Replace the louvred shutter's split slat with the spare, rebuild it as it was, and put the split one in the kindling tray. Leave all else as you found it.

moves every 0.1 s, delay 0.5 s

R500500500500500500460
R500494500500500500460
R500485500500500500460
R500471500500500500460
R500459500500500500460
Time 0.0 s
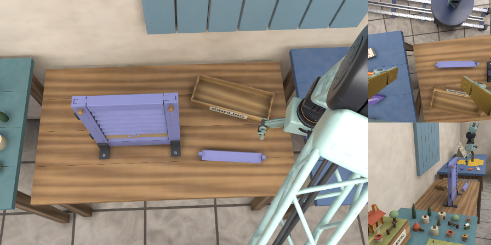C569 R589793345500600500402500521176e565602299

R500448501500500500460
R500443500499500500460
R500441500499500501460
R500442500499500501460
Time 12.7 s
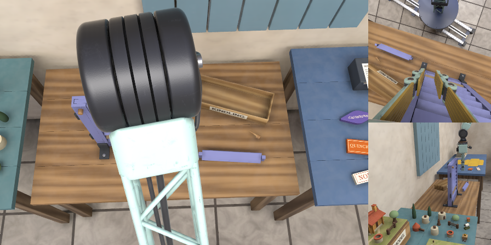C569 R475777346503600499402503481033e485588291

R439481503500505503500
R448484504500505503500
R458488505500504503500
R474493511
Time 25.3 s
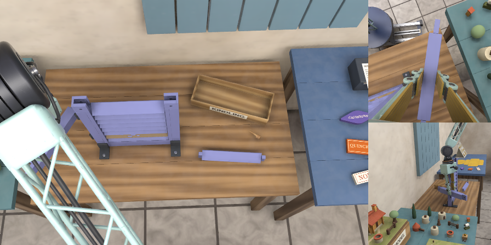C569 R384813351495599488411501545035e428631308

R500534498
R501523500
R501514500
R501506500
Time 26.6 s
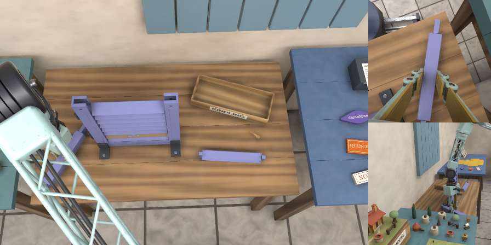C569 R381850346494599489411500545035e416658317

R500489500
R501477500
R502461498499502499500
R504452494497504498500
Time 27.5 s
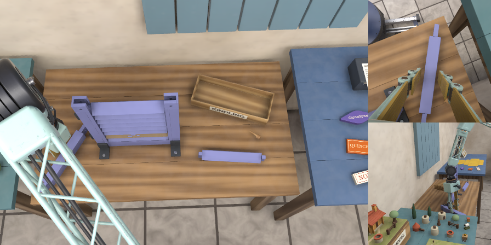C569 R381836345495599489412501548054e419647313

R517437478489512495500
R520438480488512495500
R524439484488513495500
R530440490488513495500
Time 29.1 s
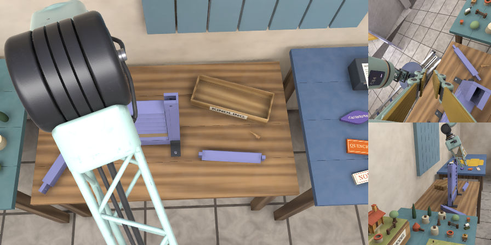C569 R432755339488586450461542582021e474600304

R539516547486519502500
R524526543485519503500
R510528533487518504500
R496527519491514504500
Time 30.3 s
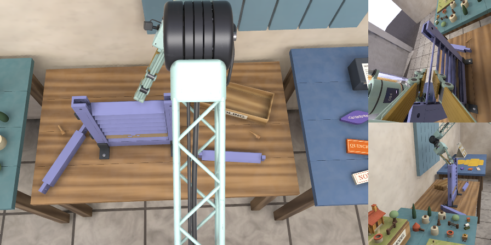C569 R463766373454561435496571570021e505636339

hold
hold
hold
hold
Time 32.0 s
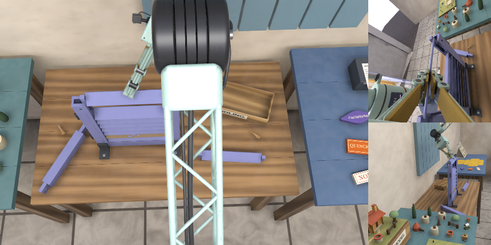C569 R459745370454563438498569572005e503621329

R485548536500514501500
R491555539501511501500
R495557536502509500500
R498561531502510500500
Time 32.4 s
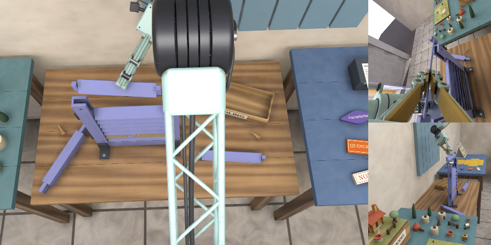C569 R453743375444561444508571570005e505620328

R500563525502511500500
R502566519503513500500
R504567514503514499500
R505568511502515499500
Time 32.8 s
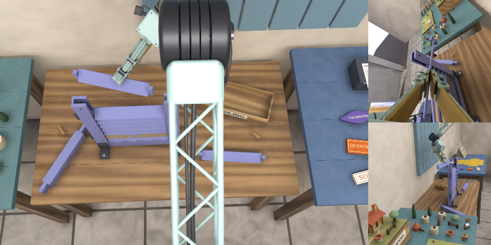C569 R449766391436560452518572567005e505637339

R505567511502514499500
R505567511502514499500
R505567511502514498500
R504567510502514498500
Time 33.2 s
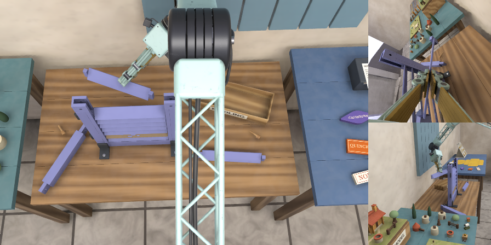C569 R449792399429560463528572563005e509654348

R504566509502514498500
R504559507501511498500
R503550505501508499500
R502540503501505499500
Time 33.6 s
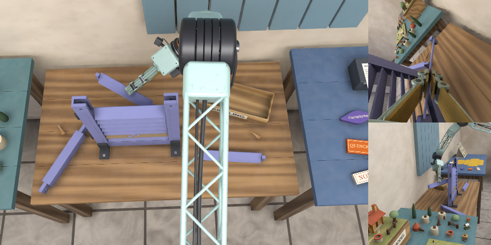C569 R451819403424560476538572557005e513670354

R501532501
R501523500
R500515500
R500507500501501499500
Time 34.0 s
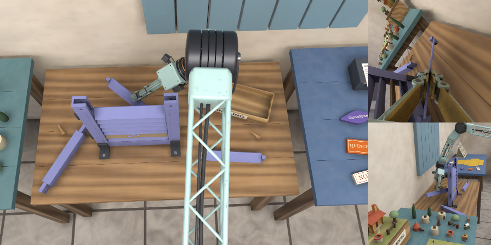C569 R452839406422560485545572553005e516687359

hold
hold
hold
R500500500500500500510
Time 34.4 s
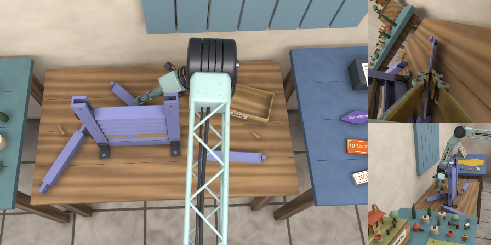C569 R452849406421560487546572552005e516695360

hold
hold
hold
hold
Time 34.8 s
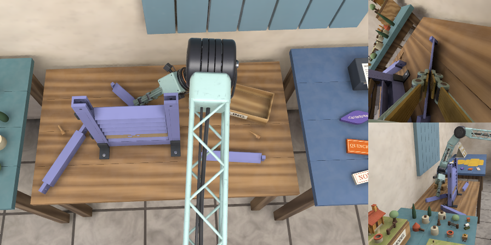C569 R452850406422561488547571552005e516694360

hold
R507493501
R515485502500499500500
R524474502500498500500
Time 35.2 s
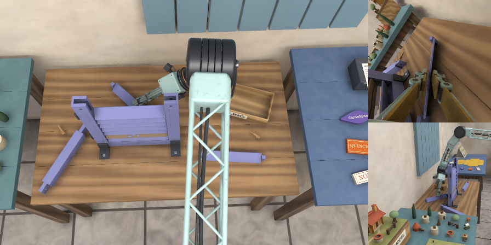C569 R452850406422561488547571552016e516694360

R526467500499495500504
R523457494499489500500
R517451487499482500500
R513445481499477500500
R513441479499474500500
R512439478499474500500
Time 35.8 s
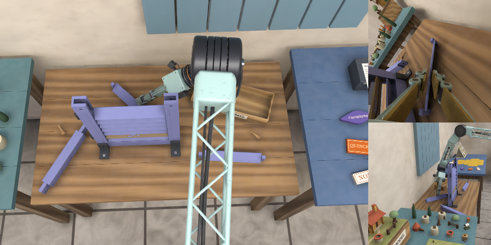C569 R459843407422561488547571553016e522687358

R509439477498477500500
R505440475497482500500
R502440474497486501500
R498441473497489501500
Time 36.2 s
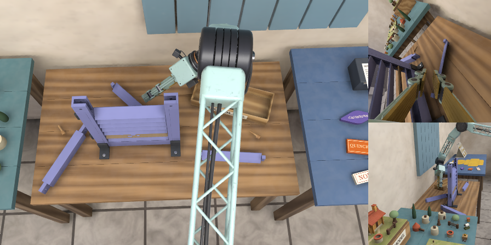C569 R467819400429562467531570565020e522674355

R496445472498489501500
R496454473498486500500
R496466475497483500500
R492483478497485500500
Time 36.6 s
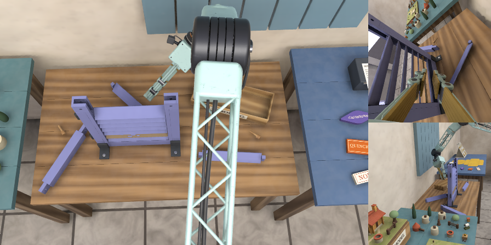C569 R470797392438563453516569570020e518657349

R486495480497489501500
R483505483
R482510487
R484510489
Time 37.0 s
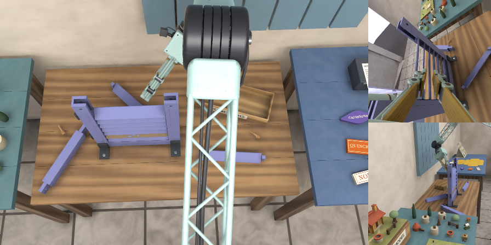C569 R469775380448563443504569572020e512642342

R488507491
R493504495
R497501498500500500480
R500500500
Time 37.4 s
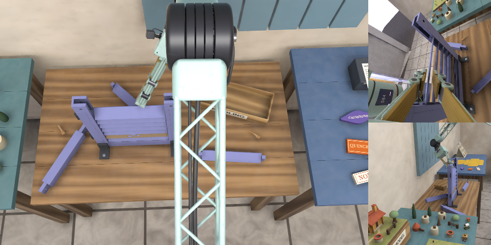C569 R463776373453561437497571571020e505641342

hold
hold
hold
hold
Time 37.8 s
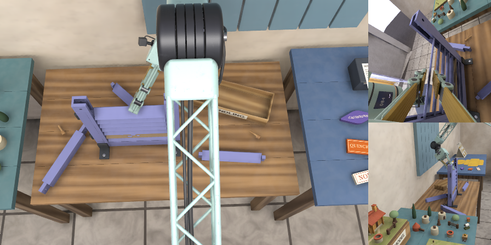C569 R460778370453561436496571570020e503642342

hold
hold
R500489500
R500476500
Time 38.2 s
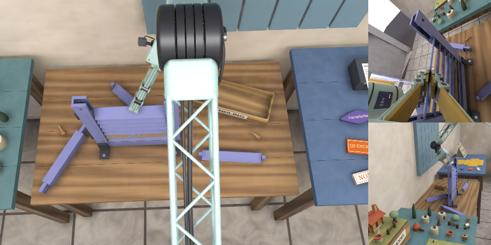C569 R460778370453561436496571570005e503642342

R500460500
R500451500
R500445501
R500444501
R500448501
R500455502498501501500
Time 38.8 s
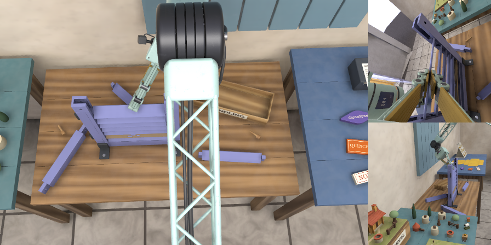C569 R460772370453561436497571571005e503636339

R502467511498505501500
R503481522498511501500
R506499537499518502500
R508515546499523502500
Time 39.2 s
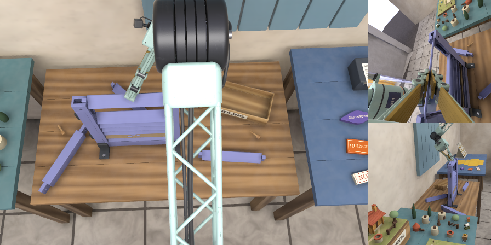C569 R460747370454562437497570571005e503623330

R511531551500525502500
R512543550501524501500
R509553542502520501500
R505560533502517500500
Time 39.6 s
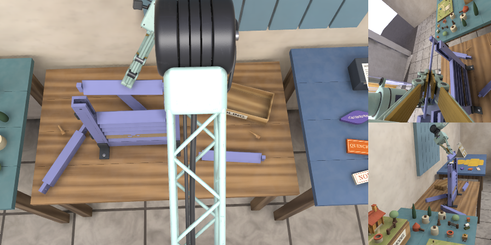C569 R461738379446562443507571570005e508620328

R500566522502513500500
R498568516502511499500
R497569513502510499500
R497569512502509498500
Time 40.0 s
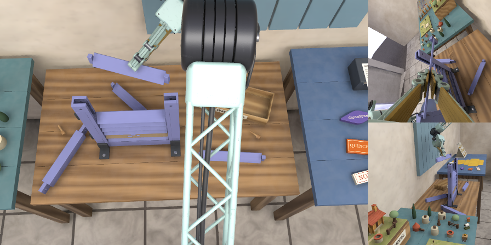C569 R465753398431560460526572564005e518633337

R497570512502508498500
R497569512502508498500
R497570512502509499500
R497569512502509499500
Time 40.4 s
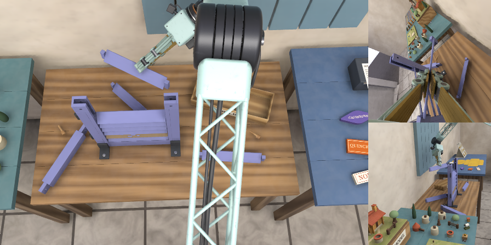C569 R464776405426560469533573560005e521648345

R497569512502509499500
R497567511501509499500
R498561509501507499500
R499553506502506499500
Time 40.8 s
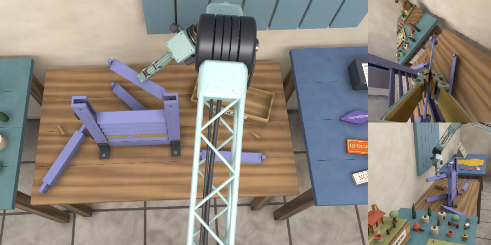C569 R462807410424560477540572557005e521667353

R500543503
R500535501
R500525500
R500515500
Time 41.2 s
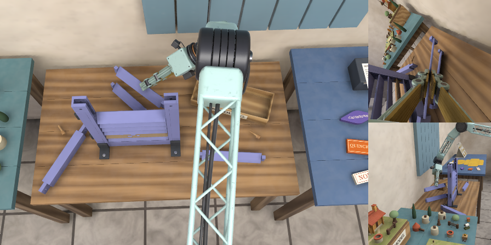C569 R461831414422560483544572553005e522688359

R500507500
hold
hold
R500500500500500500510
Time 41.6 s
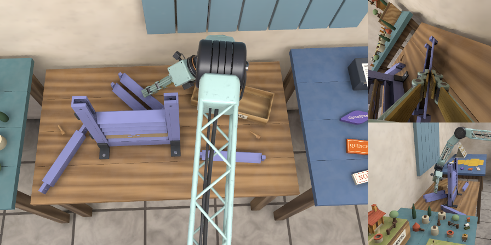C569 R461847416421560487546572552005e522699361

hold
hold
hold
hold
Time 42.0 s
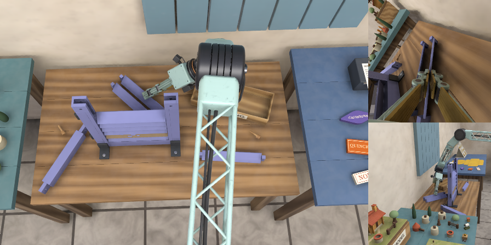C569 R461850416422561488547571552005e522700361

hold
R508492501
R517483502
R525471501500498500500
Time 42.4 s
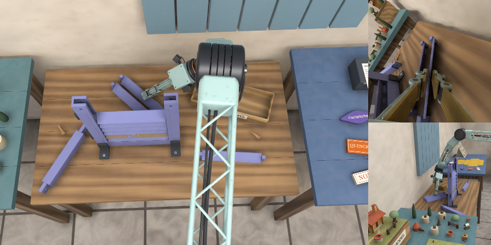C569 R461850416422561488547571552016e522700361

R526464497500494500504
R521455488499485500500
R514448479499479499500
R504444471499478499500
R498440464499482500500
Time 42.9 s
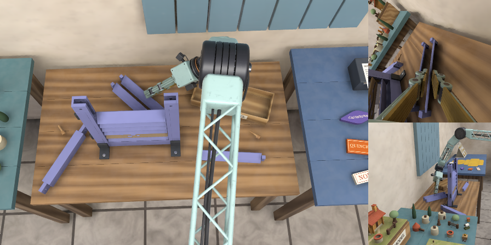C569 R468842416422561487546571553016e526695360

R494441460498486500500
R491443458498488501500
R490444457497483501500
R492445458497477500500
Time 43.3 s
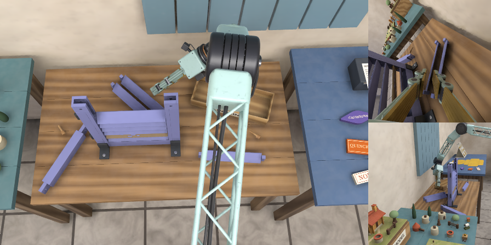C569 R473821407428562470533570564020e527681357

R495452462497473500500
R497460467497473500500
R493475473497478501500
R487489477497485501500
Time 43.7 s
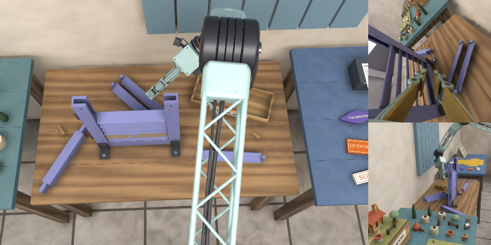C569 R470798390434562458521569569020e522658349

R483502481497492500500
R482509484497496500500
R483511487
R486510491
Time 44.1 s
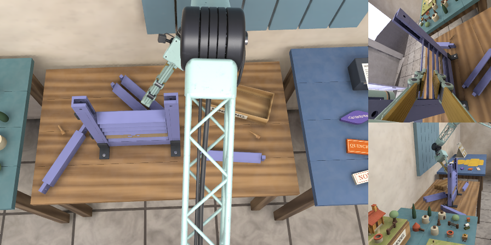C569 R468783377450563440500569572020e511647345

R492505495
R497502498500500500480
hold
hold
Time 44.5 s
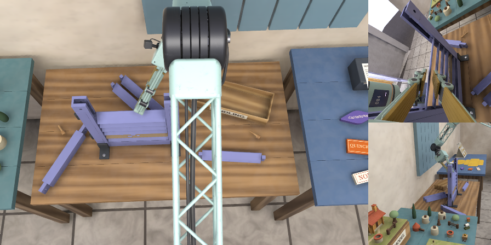C569 R461787371453561436497571570020e504648345

hold
hold
hold
hold
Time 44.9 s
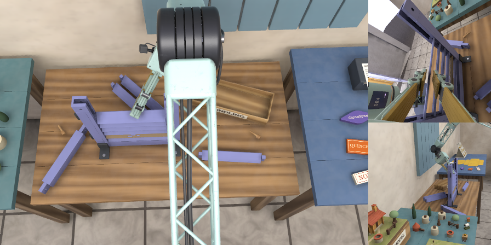C569 R460788370453561436497571570017e503648345

hold
R500489500
R500476500
R500461500
R500452500
R500446500
